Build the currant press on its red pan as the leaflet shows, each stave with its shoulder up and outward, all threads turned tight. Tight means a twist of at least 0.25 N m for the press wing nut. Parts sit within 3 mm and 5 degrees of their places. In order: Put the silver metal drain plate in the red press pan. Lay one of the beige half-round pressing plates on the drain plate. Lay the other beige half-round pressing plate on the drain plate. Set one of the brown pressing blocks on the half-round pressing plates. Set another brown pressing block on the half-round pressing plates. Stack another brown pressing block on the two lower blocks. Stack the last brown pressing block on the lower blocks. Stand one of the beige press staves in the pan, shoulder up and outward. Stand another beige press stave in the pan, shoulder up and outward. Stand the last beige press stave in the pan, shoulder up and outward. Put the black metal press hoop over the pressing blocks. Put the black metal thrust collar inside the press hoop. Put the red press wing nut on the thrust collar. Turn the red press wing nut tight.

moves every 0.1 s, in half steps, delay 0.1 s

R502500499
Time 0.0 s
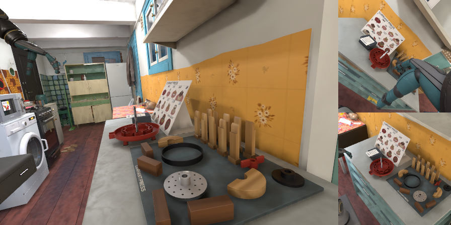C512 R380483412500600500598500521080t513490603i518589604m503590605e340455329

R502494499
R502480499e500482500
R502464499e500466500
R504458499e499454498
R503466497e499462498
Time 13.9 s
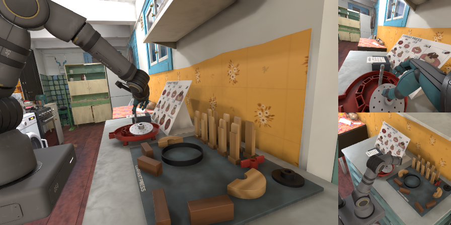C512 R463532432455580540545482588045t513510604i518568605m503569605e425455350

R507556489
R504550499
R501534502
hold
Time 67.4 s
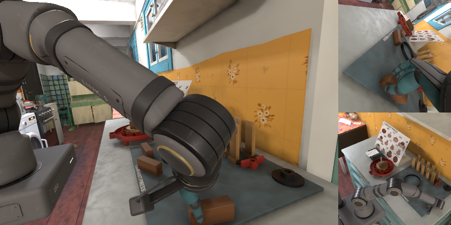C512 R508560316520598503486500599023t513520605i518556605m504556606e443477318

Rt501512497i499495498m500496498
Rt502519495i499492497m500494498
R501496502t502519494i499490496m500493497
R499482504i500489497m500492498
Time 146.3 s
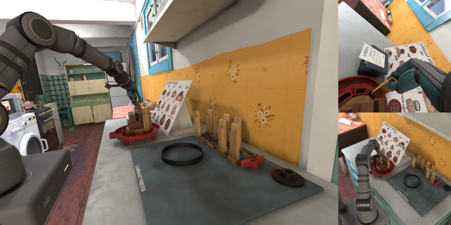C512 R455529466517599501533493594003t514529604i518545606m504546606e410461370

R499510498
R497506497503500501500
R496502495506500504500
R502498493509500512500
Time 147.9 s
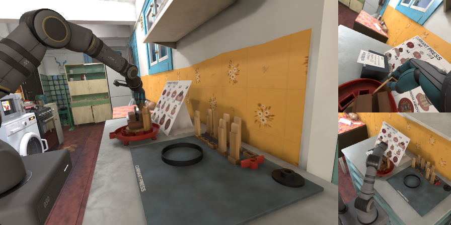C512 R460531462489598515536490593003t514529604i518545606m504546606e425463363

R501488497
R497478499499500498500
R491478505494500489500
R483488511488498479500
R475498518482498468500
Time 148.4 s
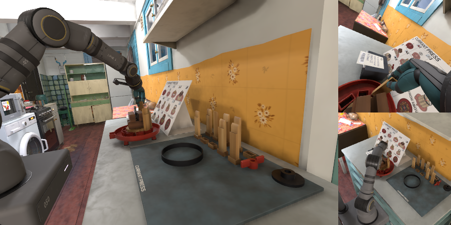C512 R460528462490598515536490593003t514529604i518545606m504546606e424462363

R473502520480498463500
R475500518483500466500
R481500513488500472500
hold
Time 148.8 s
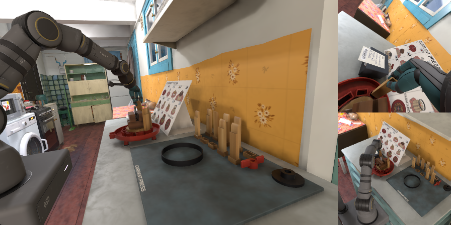C512 R456529466509600504533493594003t514529604i518545606m504546606e415462369

hold
hold
hold
R499504498499502498500
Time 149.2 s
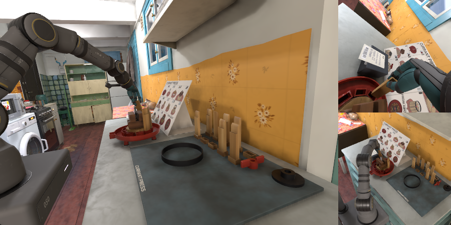C512 R455529466516599502533493594003t514529604i518545606m504546606e412462371

R499510496499502496500
R499514496
R499512496
R499506496503500501500
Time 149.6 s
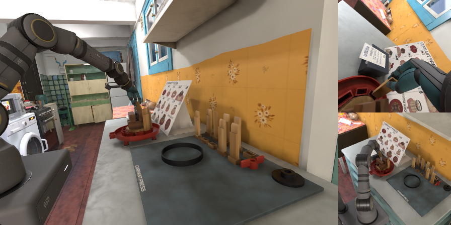C512 R454530466517599501534493594003t514529604i518545606m504546605e411462371

R496504495503500503500
R502502493507500512500
R512500491509500520500
R521498488511502526500
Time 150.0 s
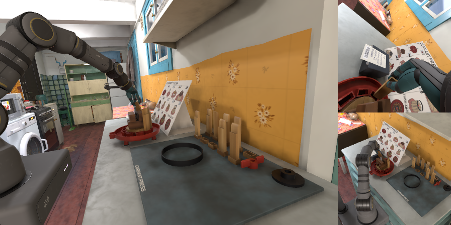C512 R454530466514599503534492594003t514529604i518545606m504546605e411462370

R527500486512502528500
R527500486513500529500
R529502485512500528500
R525504487511500524500
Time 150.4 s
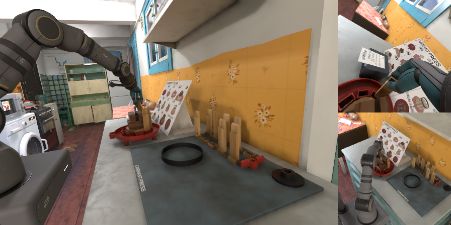C512 R458530464497599511536490593003t514529604i518545606m504546605e420462366

R519506489507500519500
R511508494
R505510496
R501510497501500504500
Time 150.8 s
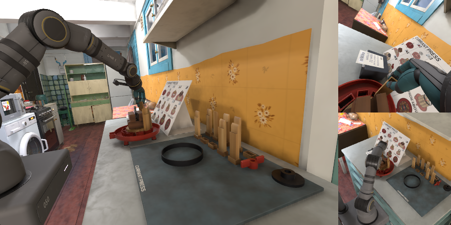C512 R460529463490598514537490592003t514529604i518545606m504545604e424463364

hold
hold
hold
R500498500
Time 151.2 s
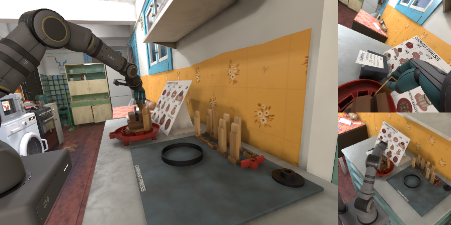C512 R460529463490598515537490592003t514529604i518545606m504545604e425463364

R498488501497500499500
R491488505492498490500
R483494511488498479500
R476502515483498470500
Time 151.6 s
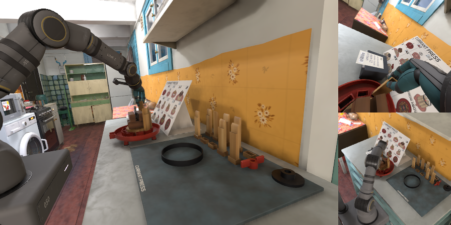C512 R459528463492599513536491593003t514529604i518545606m504546605e423462364

R473508518481500464500
R478506516484500467500
R483504511489500474500
R491502505493500486500
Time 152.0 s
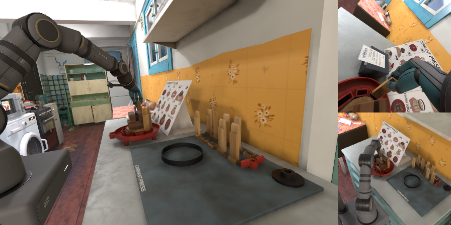C512 R456530466511599503535494594003t514529604i518545606m504546605e415462370

hold
hold
hold
R501496497501498496500
R502492499499498492500
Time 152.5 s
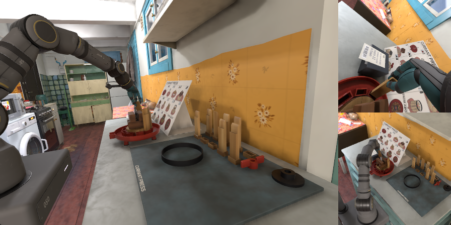C512 R455530467515599500534494594003t514529604i518545606m504546606e412463371

hold
R500492500501498496500
R501496497
hold
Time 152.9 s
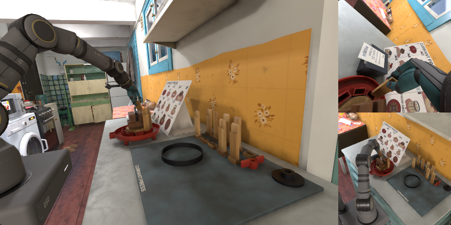C512 R455529467519598500533494594003t514529604i518545606m504546606e411462371

hold
R500500494501502504500
R498500490502502506500
hold
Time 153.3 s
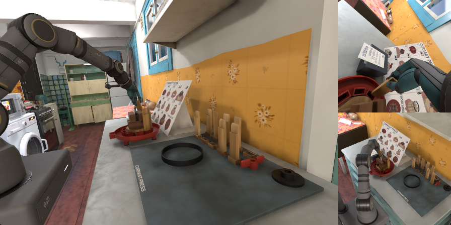C512 R455529466519598501533493594003t514529604i518545606m504546606e411462371

R500500494501500504500
R501504497
R502508499
R502510499
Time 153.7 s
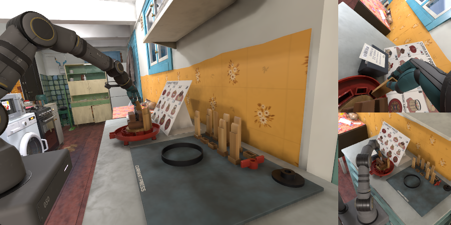C512 R455529465516599501534493594003t514529604i518545606m504546606e411461370

R499510498
R497506497503500501500
R496502495506500504500
R502496493509500512500
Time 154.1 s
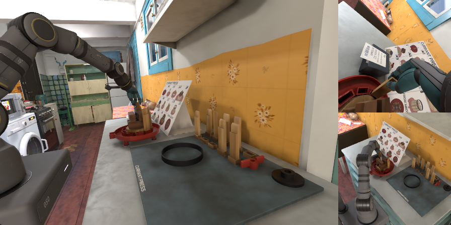C512 R454531466516599502533493594003t514529604i518545606m504546606e411462370

R511494490511500519500
R521492488511502526500
R528494488512502528500
R528496488511500526500
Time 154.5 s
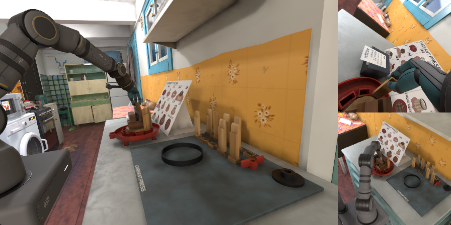C512 R455530465507599507535491593003t514529604i518545606m504546606e415461368

R528498488511500524500
R521500488509500518500
R516500490507500512500
R508498493505500507500
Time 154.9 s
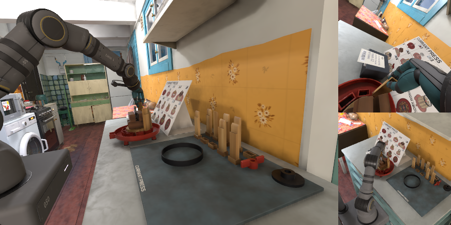C512 R459530463493599513536490593003t514529604i518545606m504546606e423462364

R505498496503500503500
hold
hold
hold
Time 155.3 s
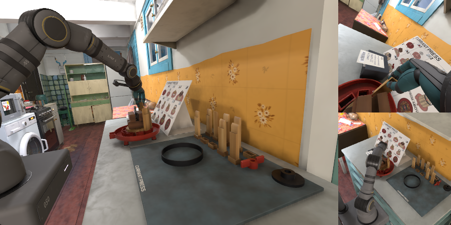C512 R460530463490598515536489592003t514529604i518545606m504546606e425462363

R501508497
R501516497
R503522497i499492497m500497498
R503520497
R501514497
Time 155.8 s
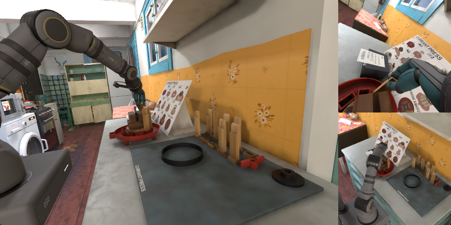C512 R460532462490598515537489592003t514529604i518545606m504546605e425463363

hold
hold
hold
R501500497
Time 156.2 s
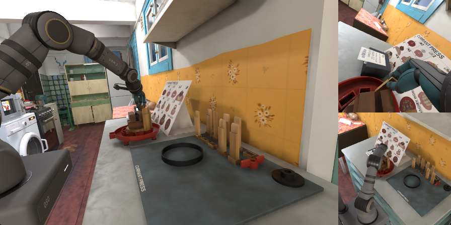C512 R460534462490598515537489592003t514529604i518545606m503546605e426463364

R501502497
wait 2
Rt501509498i499494498m500498500
Rt500503499i500498499m500499500
Rt500499500i500501500m500501500
Rt500498500i500501500
Rt500498500i500502500m500502500
Rt500498500i500502500m500503500
Rt500495500i500504500m500505500
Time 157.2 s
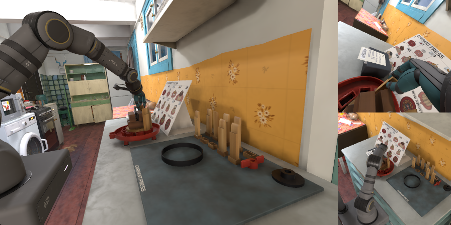C512 R460535462491598515537489592007t513528604i518547606m503548605e426464364

Rm500506500
Rt500496500
Rm500504500
Rt500499500m500501500
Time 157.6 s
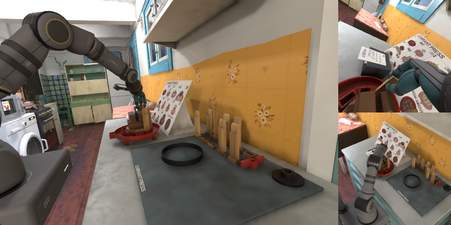C512 R460535462490598515537489592016t513523604i518551606m503553605e426464364

R502496499t500501500m500499500
R502494499t500501500m500498500
R501482497i500501499m500499500
R503468497i500503499
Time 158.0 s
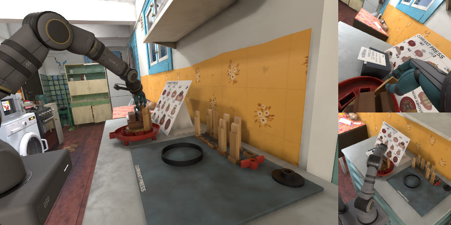C512 R460534462490598515537489592015t514524604i518551606m503553605e426464364

R520446491502506499500t499501500
R544434480501512497500
R575444460502522495500
R599464443504528492500
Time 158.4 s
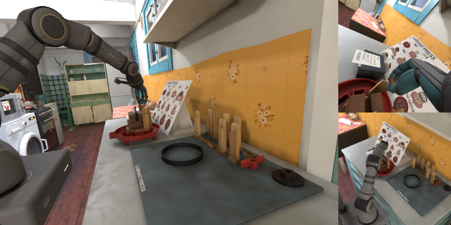C512 R466525460493598516541488590016t513525604i518554605m503553605e424461361

R615486431505534492500m500501500
R620498427505536490500
R620502427503538490500
R618504427503536490500
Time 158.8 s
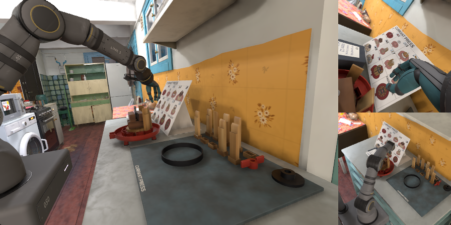C512 R483523450500598519556484581016t513525604i518554605m503554605e425460358

R618506426503536490500
R620506425502536489500
R620506425500538489500
R618506427500538489500
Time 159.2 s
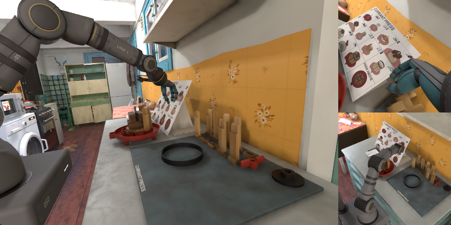C512 R503524438510598520571479567016t513525604i518554605m503554605e428460357

R618506427500536489500
R618506427500536489500
R620506427498536490500
R620508431498538490500
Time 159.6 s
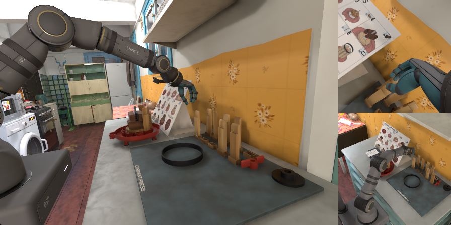C512 R524525426519597517582475551016t513525604i518554605m503554605e432464359

R614514440498536490500
R602522453498532490500
R573532474499524492500
R545536490
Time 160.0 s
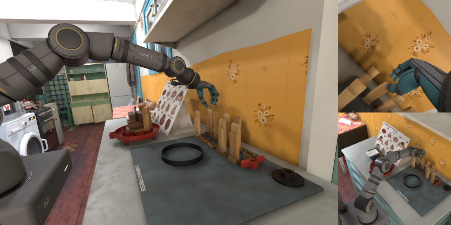C512 R543528416527596511590471534016t513525604i518554605m503554605e438474364

R520528501499506496500
hold
hold
hold
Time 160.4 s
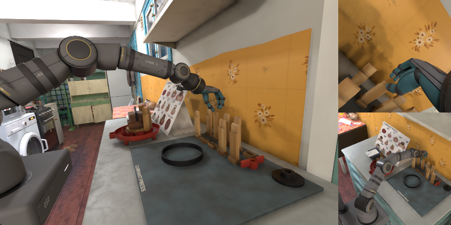C512 R547532415529595509590470530016t513525604i518554605m503554605e441480367

hold
hold
hold
R497500499
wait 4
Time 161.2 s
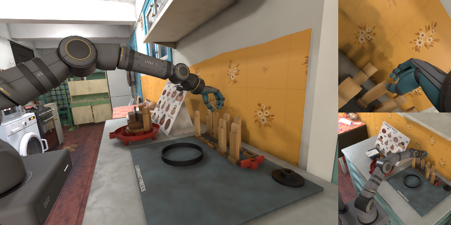C512 R546533416529595509590469530016t513525604i518554605m503554605e441480367

R499510498t500498500i500502500m500502500
R499522498
R499532498502500499500
R499532498
R501520497
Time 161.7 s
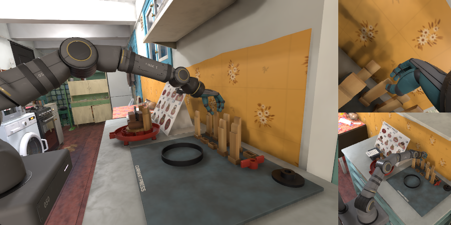C512 R546536415529595509590469530020t513523604i518556605m503556605e441481368

hold
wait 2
Rt500502500i500498500m500498500
Rt500504500i500496500m500496500
Ri500496500
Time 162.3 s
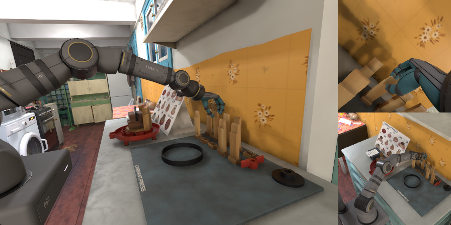C512 R546538415529595510590469530019t513523604i518555605m503556605e441482368

Rt500504500i500495500m500496500
Rt500503500i500495500m500496500
Rt500503500i500495500m500496500
Rt500503500i500495500m500496500
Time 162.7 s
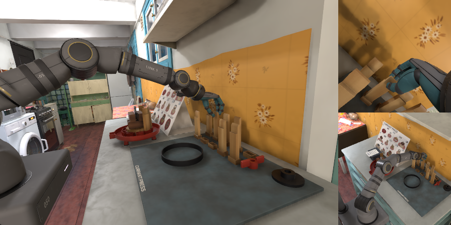C512 R546538415529595510590469530010t513528604i518550605m503551605e441482368

Rt500504500i499495500m500496500
Rt500499500i499500500m500495500
Rt500505498i499496498m500499499
Rt502516494i499489495m500496498
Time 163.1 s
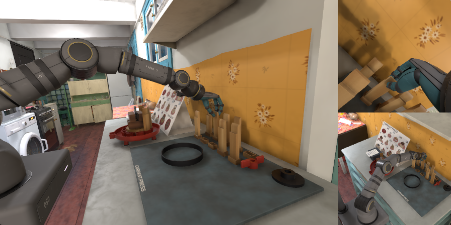C512 R546538415529595510590469530006t513528605i518547606m503547606e441482368

Rt503527488i499483492m501494496
R497500499t504528487i499481491m501492496
R488498496m501491495
R476496492
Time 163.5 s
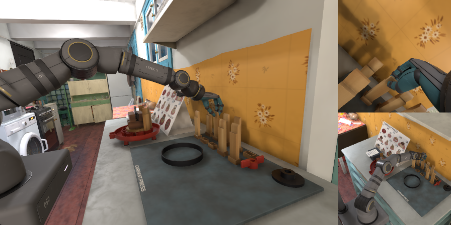C512 R546538415529595510590469530002t513531604i517546605m504547605e441481368

R468492488
R465490485t503526487
R465484485
R467480486
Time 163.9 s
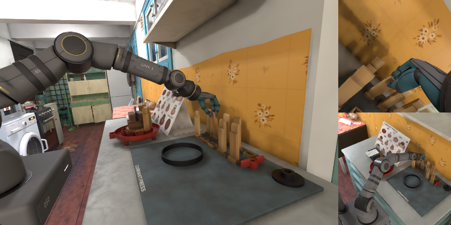C512 R542538414530595510590469530002t513531604i517545605m504546604e437477368

R475468490
R485462493
R492468496499500503500
hold
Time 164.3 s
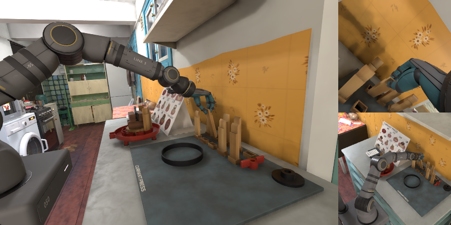C512 R537532412530595510590469530002t512530604i517545605m504546604e432470366

hold
R501498497
hold
hold
hold
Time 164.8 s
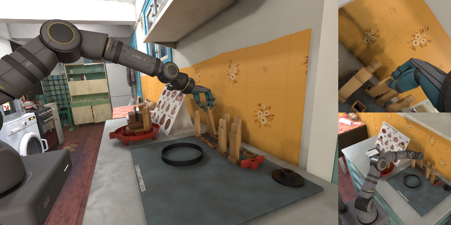C512 R537531412529595510590470530002t512530604i517545605m504546604e432470366

R491490488t503523490i499486493m499494497
R479478478t503519492i500488495m499495498
R452460479501498502500t502517493i498491496m499496498
R428446490502494506500t503515494i495494497
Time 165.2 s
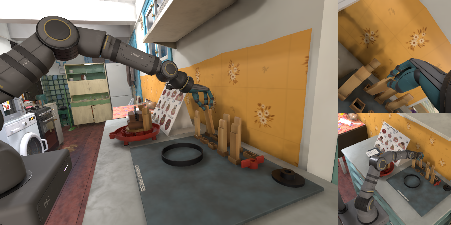C512 R535529410529595510590470530002t512530604i522544605m503547605e431468365

R407444519503492509500t503514495m501496498
R399446545505490513500t503512496
R397452567505488513500t502511496m501497499
R399452579505486515500i499492497e448478497
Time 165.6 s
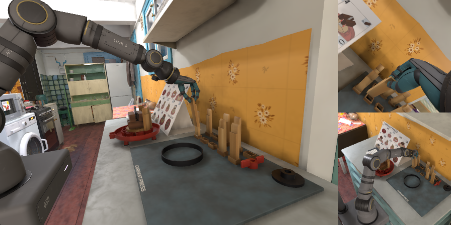C512 R519520414524596513590473534003t512530604i518546605m504547605e421459361

R405454585506486517500t502511497
R412452591507484519500t502510497
R420452597505484519500
R424452602506482521500
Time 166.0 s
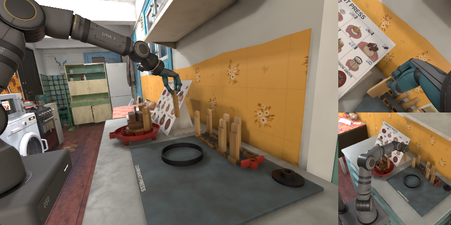C512 R503513429513597518589480540003t512530604i517546605m504547605e414456361

R427454603506482521500
R427454603506480521500
R426464601506480521500i500493498
R426482595506482521500
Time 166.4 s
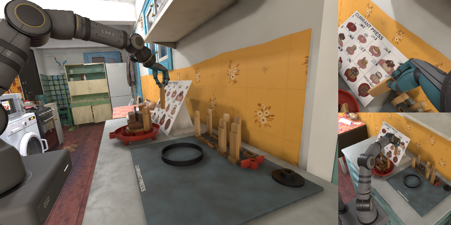C512 R490505447499598521586490549003t512530604i517546605m504547605e414458364

R436530565504486518500
R451576530504490511500
R469608496
R482610479
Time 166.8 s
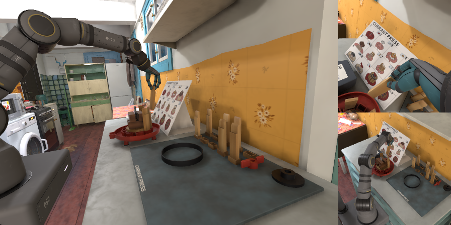C512 R479511457489597523583497556003t512530604i518546606m504547605e415462369

R485590476
R488564479
R493534486
hold
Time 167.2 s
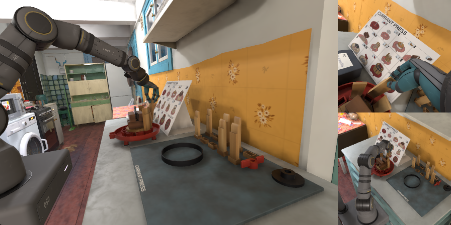C512 R476526454488597523582496556003t512530604i518546606m504547605e414461368

hold
R501500497
hold
R501500497501500502500
R501498496504502505500
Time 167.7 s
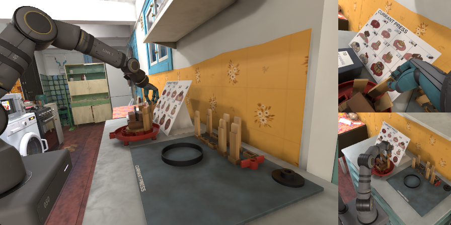C512 R476527454488597523582496556003t512530604i518546606m504547605e414460367

R499500492508504510500
R499504492
R498510494
R501512497
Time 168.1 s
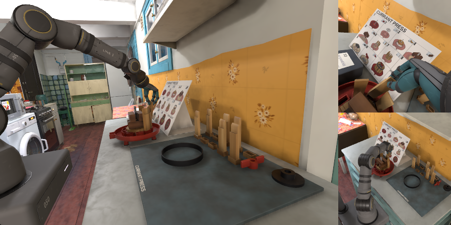C512 R476527453485595526584498555003t512530604i518546606m504547605e415460366

R501512497
R504506494498500501500
R502502495496500499500
R500498500489500493500
